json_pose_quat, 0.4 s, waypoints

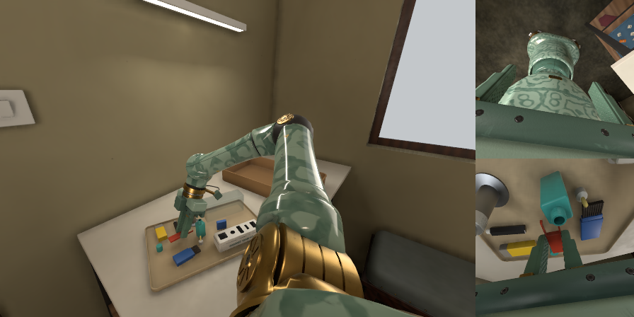R 406 -531 46, 25 30 -92, -76 65 0, 21. L 325 35 235, -12 -1 -99, 0 -100 1, 110. Base. Head -81 21. Camera 157 -92 470, 15 -92 -36, -99 -16 0
{"right": {"position": [0.406, -0.531, 0.046], "rotation": [0.180, -0.412, 0.889, 0.086], "gripper": 0.021}, "left": {"position": [0.325, 0.035, 0.235], "rotation": [0.003, 0.998, 0.001, -0.062], "gripper": 0.110}, "base": [0.000, 0.000, 0.000], "head": [-1.407, 0.363]}

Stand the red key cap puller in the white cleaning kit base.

{"right": {"position": [0.379, -0.538, 0.118], "rotation": [0.077, -0.406, 0.910, 0.039], "gripper": 0.013}, "left": {"position": [0.324, 0.036, 0.236], "rotation": [0.004, 0.998, 0.001, -0.062]}, "base": [0.000, 0.000, 0.001], "head": [-1.402, 0.365]}
